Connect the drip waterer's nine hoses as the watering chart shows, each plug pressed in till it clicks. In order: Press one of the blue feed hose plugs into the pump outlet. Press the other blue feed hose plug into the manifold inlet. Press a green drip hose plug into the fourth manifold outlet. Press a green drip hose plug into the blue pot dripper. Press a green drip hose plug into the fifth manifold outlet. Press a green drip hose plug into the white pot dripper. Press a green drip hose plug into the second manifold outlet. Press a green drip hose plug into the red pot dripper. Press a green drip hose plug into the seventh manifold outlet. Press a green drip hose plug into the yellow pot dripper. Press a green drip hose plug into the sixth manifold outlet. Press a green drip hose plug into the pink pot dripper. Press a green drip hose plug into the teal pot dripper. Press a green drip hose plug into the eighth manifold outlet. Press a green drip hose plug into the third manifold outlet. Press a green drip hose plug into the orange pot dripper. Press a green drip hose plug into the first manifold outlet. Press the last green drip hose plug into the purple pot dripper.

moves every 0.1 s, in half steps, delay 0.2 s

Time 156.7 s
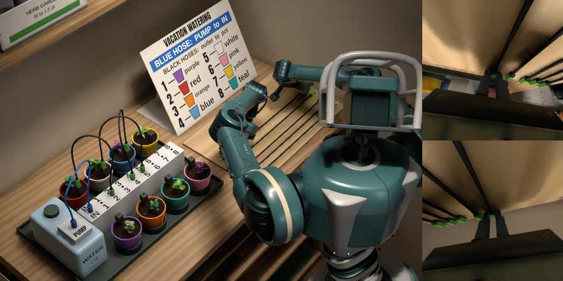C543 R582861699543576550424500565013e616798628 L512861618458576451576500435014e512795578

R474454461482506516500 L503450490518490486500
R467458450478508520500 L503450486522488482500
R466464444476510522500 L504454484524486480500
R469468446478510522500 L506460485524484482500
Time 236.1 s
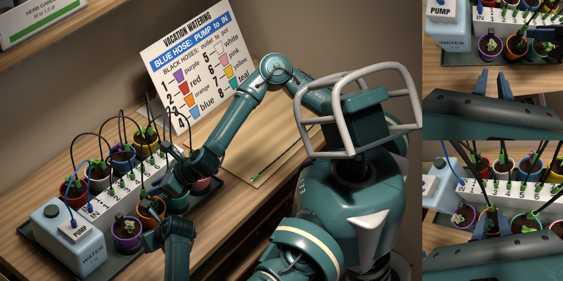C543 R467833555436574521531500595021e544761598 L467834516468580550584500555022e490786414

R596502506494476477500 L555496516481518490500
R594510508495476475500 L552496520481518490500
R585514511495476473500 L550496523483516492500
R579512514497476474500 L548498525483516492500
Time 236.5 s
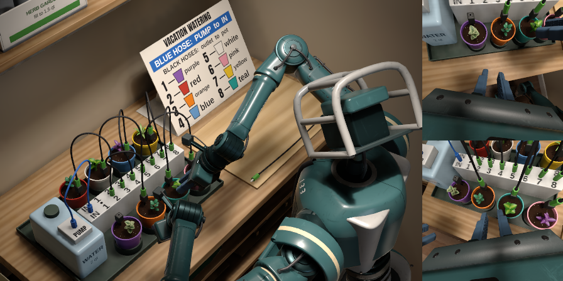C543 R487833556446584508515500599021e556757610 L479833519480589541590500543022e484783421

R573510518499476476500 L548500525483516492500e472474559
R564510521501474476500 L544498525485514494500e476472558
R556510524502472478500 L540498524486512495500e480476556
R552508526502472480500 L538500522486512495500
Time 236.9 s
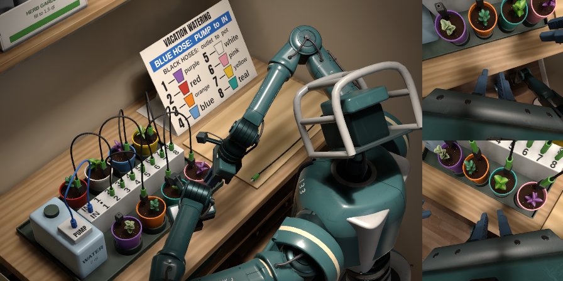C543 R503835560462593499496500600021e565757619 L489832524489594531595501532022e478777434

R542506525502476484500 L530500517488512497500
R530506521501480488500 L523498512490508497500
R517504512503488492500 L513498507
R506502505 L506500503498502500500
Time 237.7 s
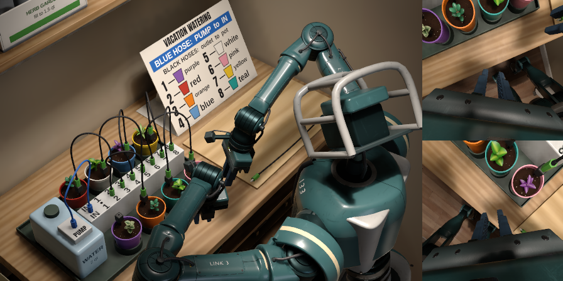C543 R513836566476597494476500597021e572760625 L496832528494597522597501524022e475773446

B500499494
B501498481
B503497465
B504496451
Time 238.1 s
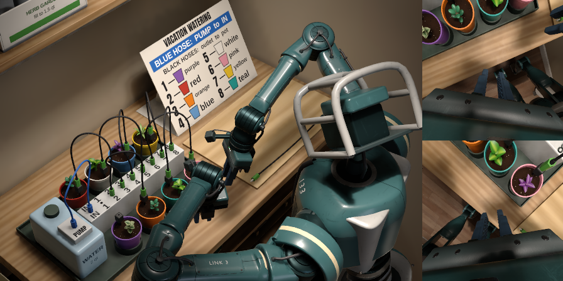C543 R514836568476597495478500598021e575760626 L497832531495597522598500521022e473773449

B504495440
B504494434
B505494431
B505494433
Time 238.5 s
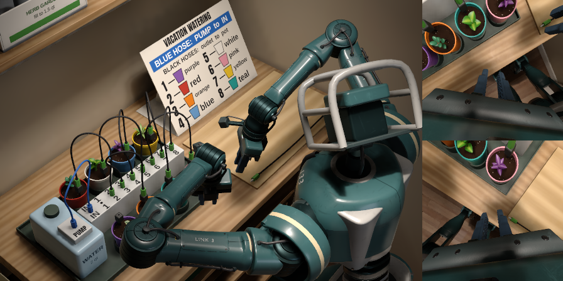C543 R526836583475597499495500600021e596760629 L502832549499597523600500504022e464773473

B504494438
B503495447
B503496459
B502498474
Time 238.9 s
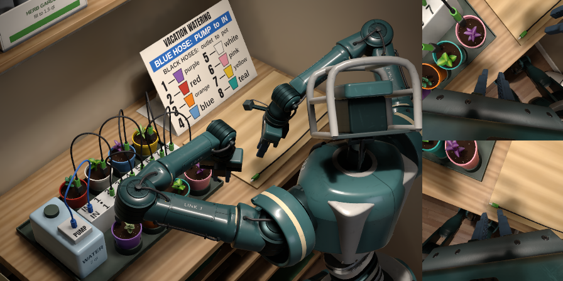C543 R541836597475597504514500599021e619760629 L511832568503597523599501485022e460773500

B501499490
hold
hold
hold
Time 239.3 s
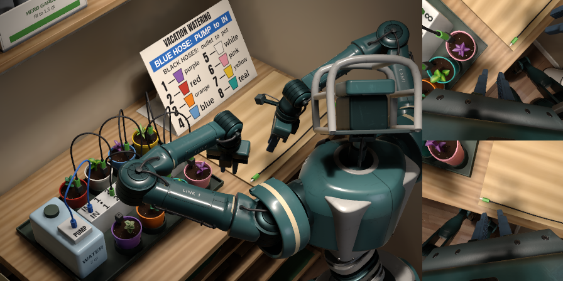C543 R545836600476597505519500598021e624760628 L514832573504597523598501480022e460773507

hold
R515504514499492494500 L508506505496504500500
R529510527497486490500 L515514512490506501500
R544514541498480484500 L520520518486510503500
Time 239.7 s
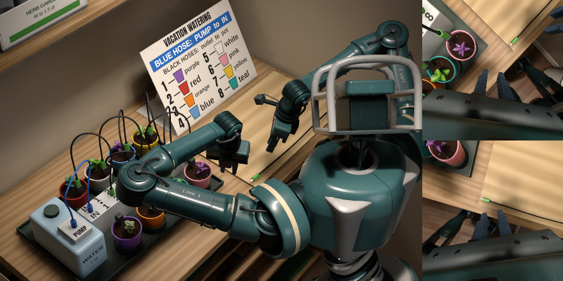C543 R546836601477597504516500599021e625760628 L515832573504598522598500479022e460773508

R553516552500474480500 L522522520483512504500
R556516556500472478500 L524522523483512506500
R558516558500474478500 L524522523483512506500
R558516560502474478500e526508501 L524522521481512506500
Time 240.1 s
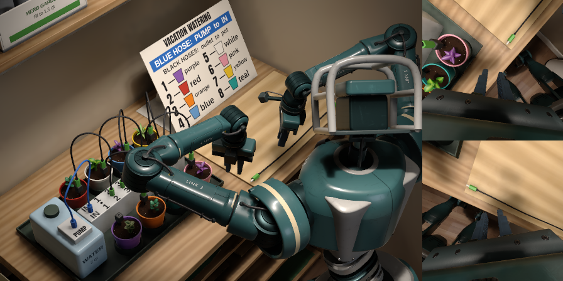C543 R557840611491600500498500600021e633765630 L519837577503600509596500471022e464773521

R558514562502472478500e522502498 L524522523483512506500
R556512564504472478500 L522520522483512506500
R555512566506472479500 L522520522483514506500
R555512568508472479500 L522518522485514506500
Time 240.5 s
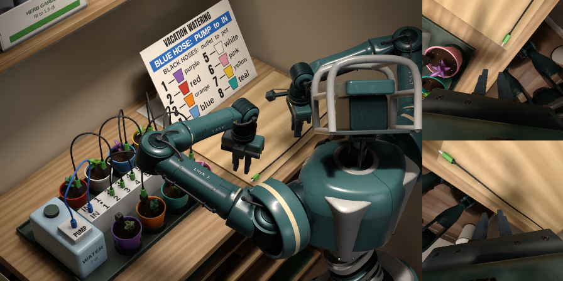C543 R570843625507600501478500597021e639766630 L524842582498600495593500463022e471774535

R553512570508474481500 L522518524485512508500
R553514570508472481500 L522518524483512508500
R553514572510472481500 L522518524483512508500
R551514574510472481500 L520518524485512508500
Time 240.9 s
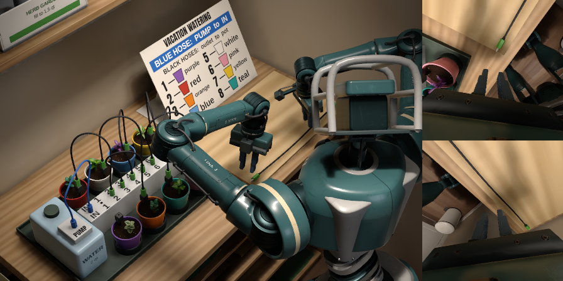C543 R581845641520597509457500591021e642768630 L529846588491598483588500453022e480777547

R551514574512472481500e518520502 L520516524485514508500
R548516576514472481500e520522502 L519516526485514510500
R544516575514474483500e520526502 L519516526487512511500
R539514568512476485500e516524502 L517514526489512509500
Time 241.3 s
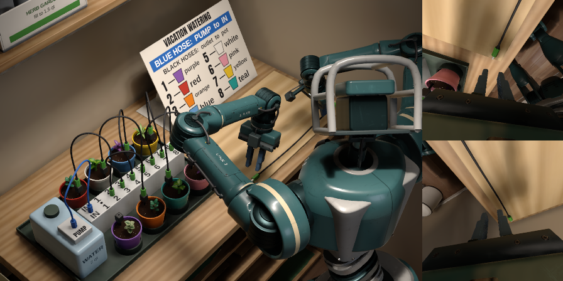C543 R592849657530593523439500579021e646772630 L533850593482594472583500445022e492780557

R532514560511478487500e516518500 L514510524489510509500
R525512549511482491500e514516499 L510508517491508507500
R520510538509486493500e516522500 L509506513493506505500
R513506526504490496500 L505504511496504504500
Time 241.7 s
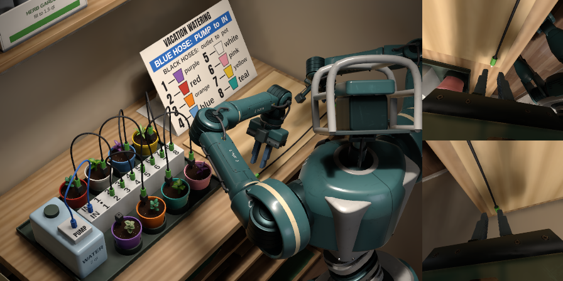C543 R599852671533587536427500568021e649777631 L536852598474590466579500439022e502783563

R508504517502494498500 L503504506498504504500
R503502508502496498500 L502502504
R502502504
hold
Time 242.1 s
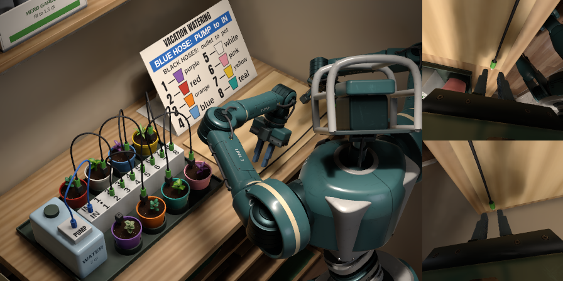C543 R602853675533585540423500564021e651779631 L537853600471589464577500437022e506784565

hold
hold
R509512509511502491500 L495512491489502509500
R516524518520502484500e481520508 L488524485480502516500
R516530520518502484500e483532508 L489530487482502514500
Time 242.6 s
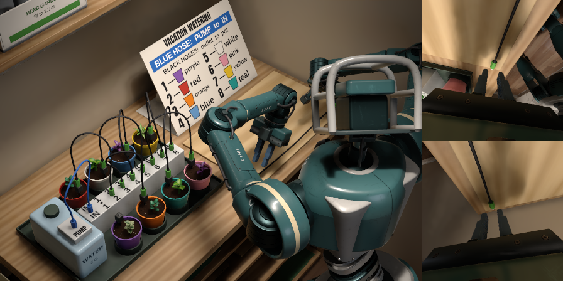C543 R602853676534585541423500564021e650780631 L537853600470588464577500437022e508785566

R515528514513502487500 L491530489487502511500
R507526507509500493500 L495528491491500507500
R504524504504500496500 L498526498495500506500
R502520500502500498500 L500522500
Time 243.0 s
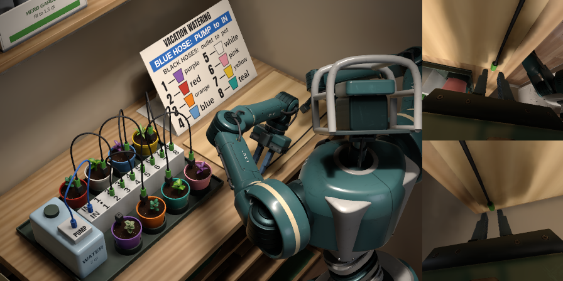C543 R605860679543575550424500565021e646785632 L535859597461579453576500435022e513790568

R502514500 L500514500
R500508500
L500502500
hold
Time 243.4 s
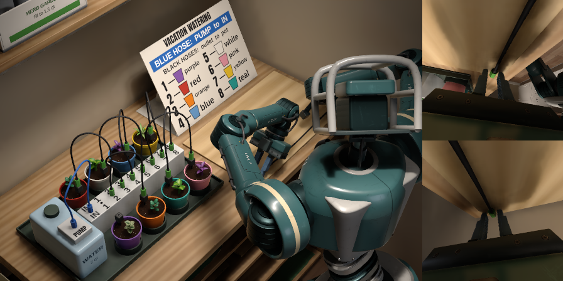C543 R605863679544573552424500565021e645787633 L535863597459578452576500435022e514793568

hold
R500500500500500500478 L500500500500500500478
hold
hold
hold
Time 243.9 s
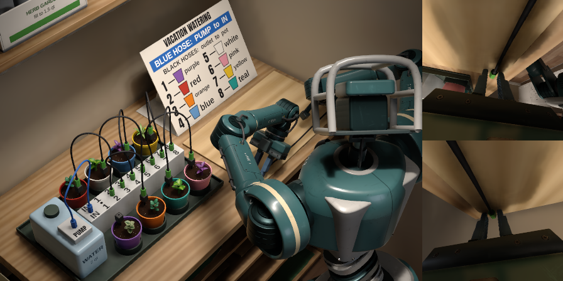C543 R605864679544574552424500565014e645787633 L535863597459578452576500435014e514793568

hold
hold
R498492498498500502500 L500494500502500498500
R496482496 L502482500502500496500
R493466489495502506500 L502470500507498493500
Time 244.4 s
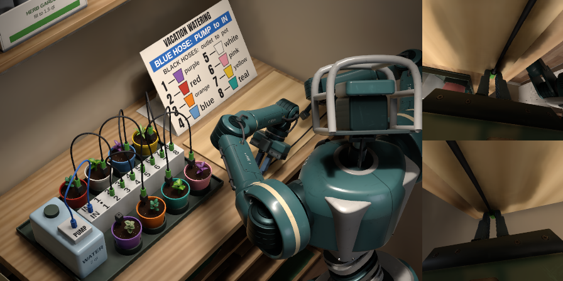C543 R605864679544574551424500565013e645786633 L535863597460578452576500435014e514792568

R486452480491506509500 L500462496511496491500
R478442465487510511500 L497460490515492488500
R469436448484512514500 L496460485522488482500
R464436440484516516500 L494466481524486480500
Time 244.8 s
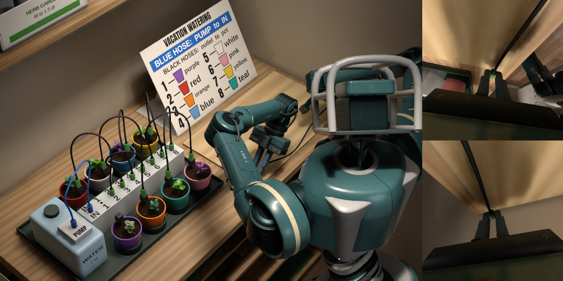C543 R603855676541578546426499567013e648782632 L535857596465583457577500437014e506786565

R465440436484518516500 L492472477524486482500
R465444434484518516500 L492476479524484482500e433468453
R467446432484520518500 L492476481526484483500e435472449
R469446432484520518500 L494476481526484485500
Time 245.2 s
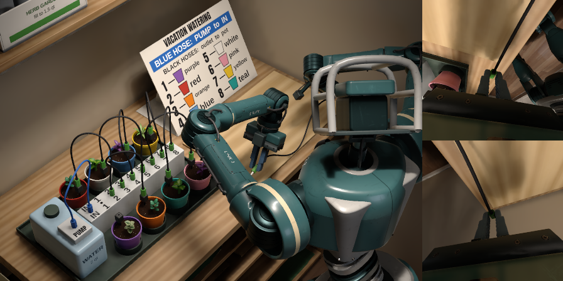C543 R596841662536588532434499575013e649777631 L533850592481594471584500445014e490778556

R473444435486520519500 L492476483526484485500
R473444435486520521500e507478493 L491474487526484485500
R472446437486522521500e507478493 L491470489526484487500
R472448441488524519500e507478493 L489470489525482489500
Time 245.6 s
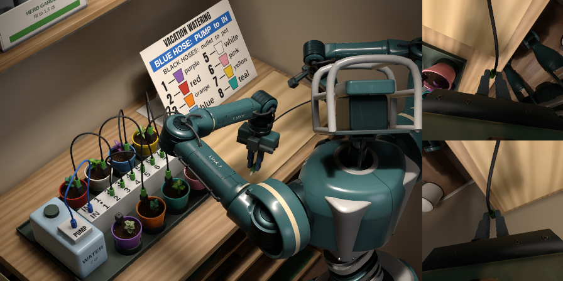C543 R589829648526595517446499584013e651773629 L532844588495599490590500456014e478774544

R472450443490526519500e503484494 L487472491525480491500
R471454449492524517500e505484494 L489476493521480492500
R478464459495520514500e500486496 L490480495517484494500
R485476474497514510500 L492486497512490497500
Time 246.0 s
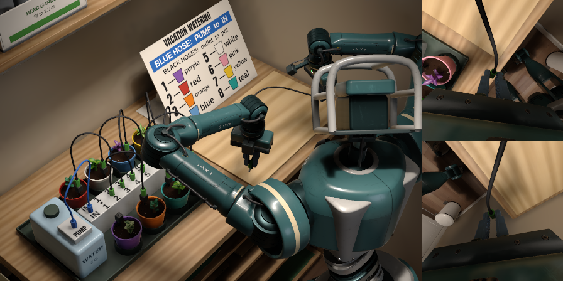C543 R583817634514599506463500593013e651769628 L530838585503599510595500469014e470772532

R493490489
L500500500500498500500
hold
hold
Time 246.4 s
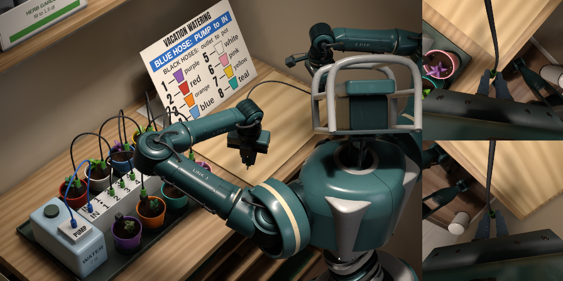C543 R581813630509600503471500596013e651767628 L528835585505598517597500475014e468771529

R500500500
hold
B500501504
B499504514
B499508529
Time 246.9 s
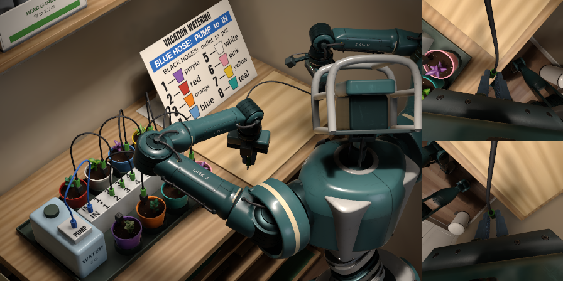C543 R581813630509600503470500596013e651767628 L528836585505598517597500476014e468771529

B498513543
B497516555
B497518563
B497520568
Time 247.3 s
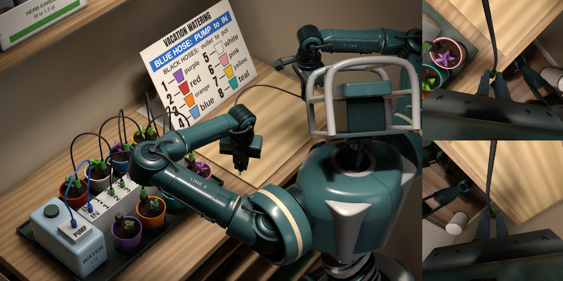C543 R566813625508600504461500592013e633767631 L518836576503598517599500486014e463771510

B496521570
B496520569
B496518564
B497515555
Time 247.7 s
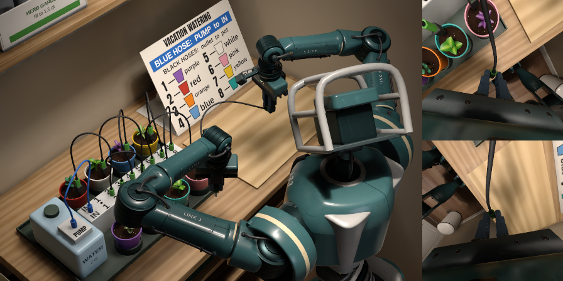C543 R534813609508600506440500580013e601767631 L499836550499598518600499509014e461771477

B498512543
B499509530
B500505515
hold
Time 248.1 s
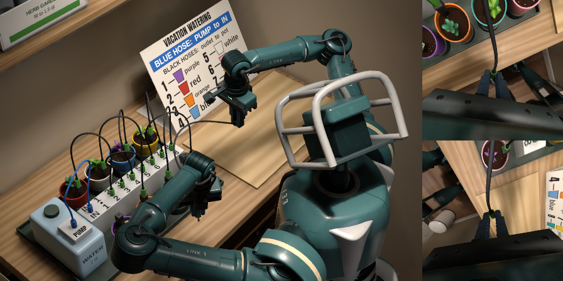C543 R518813598507600507430500572013e581767628 L492836534497598517598499522014e463771456

hold
hold
hold
R498500498 L496500500
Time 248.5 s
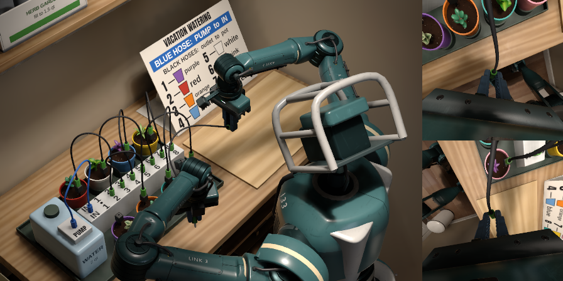C543 R516813597506600507429500571013e580767627 L491836533496598517597500524014e463771455

R497496488498504502500 L483498504506492503500
R495494475493510505500 L467498507514486503500
R488490461491516509500 L451498509519480506500
R483488452491520511500 L436498511523476508500
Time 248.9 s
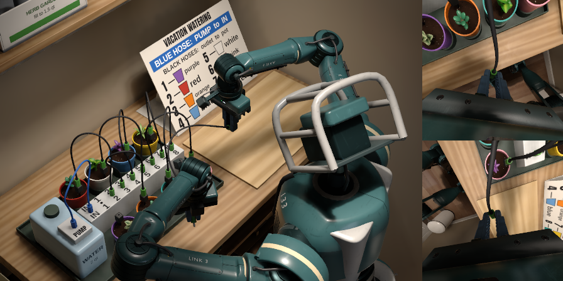C543 R516813595506600505431500572013e579767627 L488835533494598520596500527014e463772452

R479488448491522513500 L426496512527476511500
R475490447489522513500 L422496514529476513500
R473490447488524515500 L416494515529478515500
R469492446490524515500e483484490 L409490521526478517500e503512474
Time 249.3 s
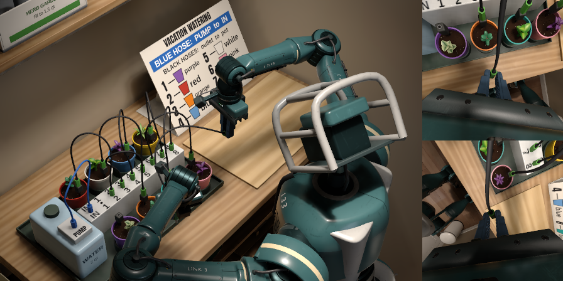C543 R512810584497600498443500582013e576766626 L474835535483592536590500544014e463776443

R465492448492524517500 L403484528526480517500e501508488
R463494450492524517500 L396478533526480519500
R461496452492524517500 L394480537524482519500
R460496456492524517500 L397480541522484516500
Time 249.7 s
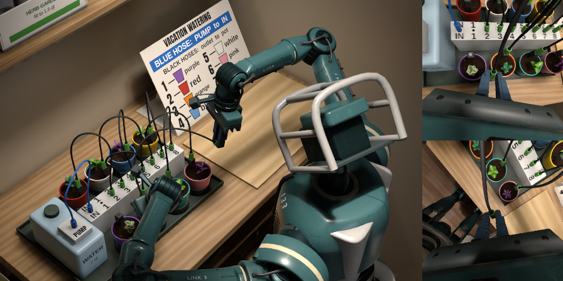C543 R505809572484599493460500591013e572762623 L453832540466580549582500557014e463779440

R460496460494524517500 L411488541519486514500e495512530
R462498464496522518500 L426496536515488514500
R469498473497518514500 L449504529509492509500
R474498481497514510500 L468512521506496505500
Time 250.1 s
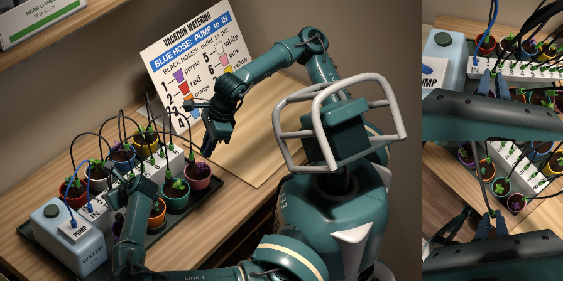C543 R496808563470595493477500597013e565760620 L432829549451567555575500567014e462782445

R481500488499510508500 L483510512
R489500491499506506500 L491510505502498502500
R494500495500504504500 L500506504
R498500498
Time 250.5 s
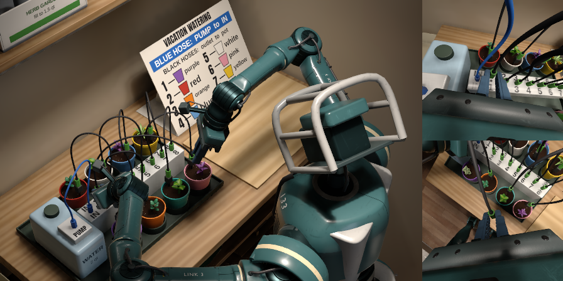C543 R491808559463593495487500599013e562759618 L425831552447563556573500569014e461785448

L500502502
hold
L500500500
hold
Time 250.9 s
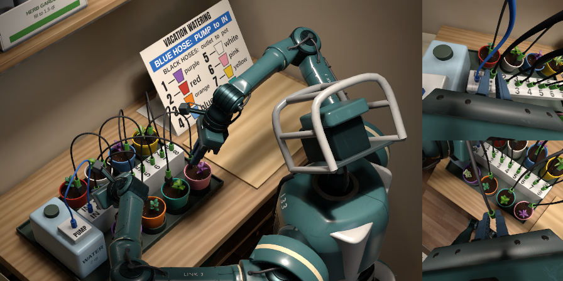C543 R491808558462592495488500599013e562759618 L425832553446563556572500569014e461786448

hold
L504516502
L508532505
R498500500 L506534505
L502524502
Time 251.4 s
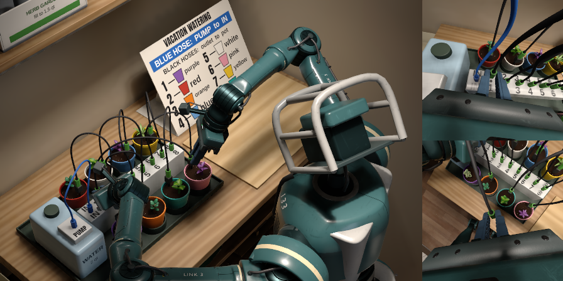C543 R491808558462592495488500599013e562759618 L426835553446563556572500569014e461788449

R500500500 L500516500
L500516500
L500516500
L500516500
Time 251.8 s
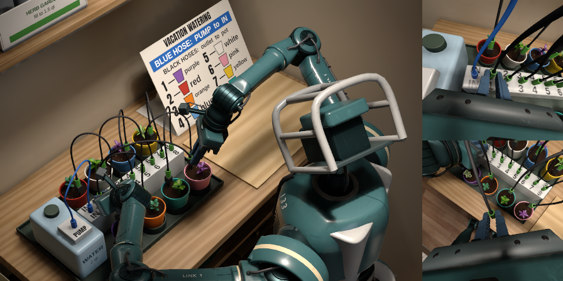C543 R491808558462592495488500599013e562759618 L426840554446563556572500569014e461790450

L500522498498498498500e500500504
L500528496
L500532496
L500538496
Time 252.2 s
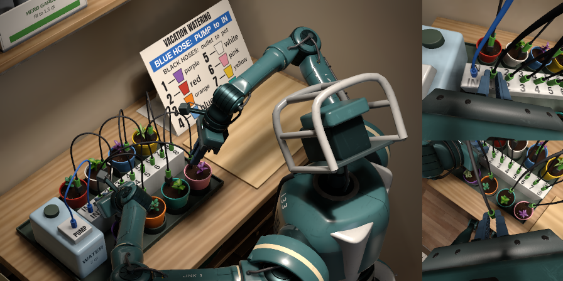C543 R491808558462592495488500599013e562758618 L427842554446562556572500569014e461791450

L500534496
L500528496
L500518496494500495500
L498508498
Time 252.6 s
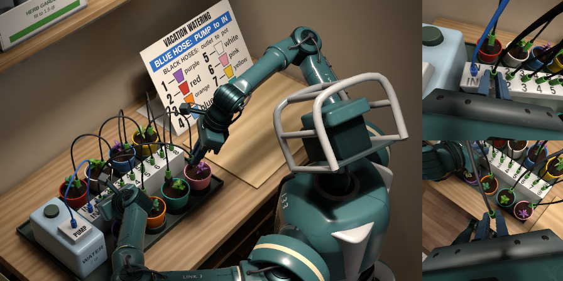C543 R491808558462592495488500599013e562758618 L427843554445561557572500569014e461792450

L498504498
hold
hold
L498504498498500498510
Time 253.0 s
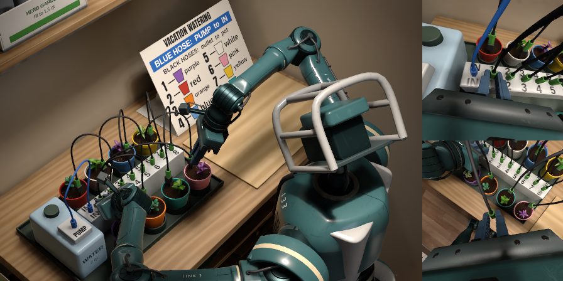C543 R491808558462592495488500599013e562758618 L427843554446563556572500569014e461792450

L498504498498500498508
hold
hold
hold
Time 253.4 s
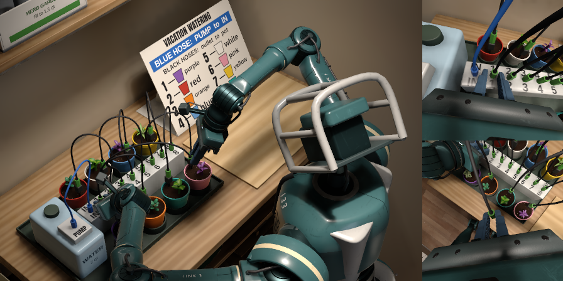C543 R491808558462592495488500599013e562758618 L426843553447564556572500569022e461791450

R498500500500502500500 L502498498
R494502497500504502500 L507492495
R488504495500508504500 L511480487
R481508490499514506500 L517470474
R471510485499520510500 L523460458
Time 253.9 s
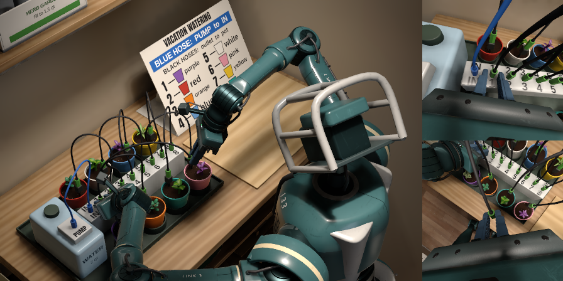C543 R490808558461592496490500600013e561758617 L427842553447564556572500569022e461790448

R464512480501522512500 L528454443498500500500e509470439
R458512477501520512500 L532456429498502498500e516468427
R458514475501520514500e462490464 L529458419498502498500
R458516475503518514500 L527464414496502498500
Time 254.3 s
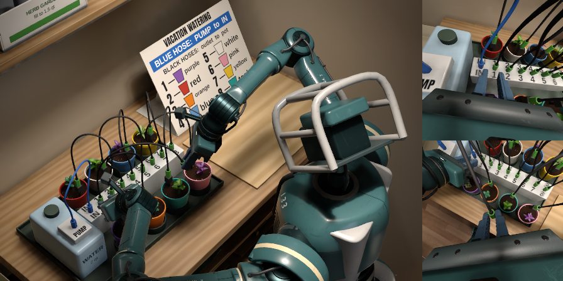C543 R483810554454589502505500600013e553756612 L433833542447564556572500569022e463785436

R459512473503516514500 L525462412496502498500
R459518473503516514500 L523466412494502495500
R453518473503516514500 L521466412494502495500
R443520472504518517500 L521464412496502498500
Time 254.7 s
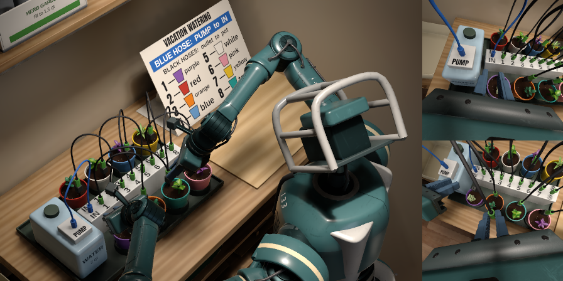C543 R474814548446583511519500598013e544755603 L439824523449566555573500568022e471782416

R431518473506518517500 L518464421496504498500
R416516475506518517500e445514430 L513470435496504496500
R413516483504518517500e449518430 L507476452
R421518488504516515500 L503482470498502498500
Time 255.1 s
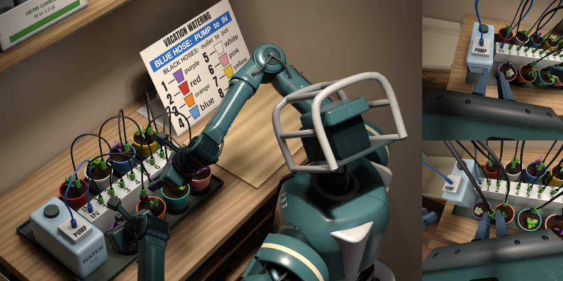C543 R460818542439576521532499595013e532757590 L444817505452569554575500566022e482783401

R438520495505510511500 L502486482498504500500
R454524501503506506500 L501488490
R470522503502504504500 L501490494
R484520502 L498494498
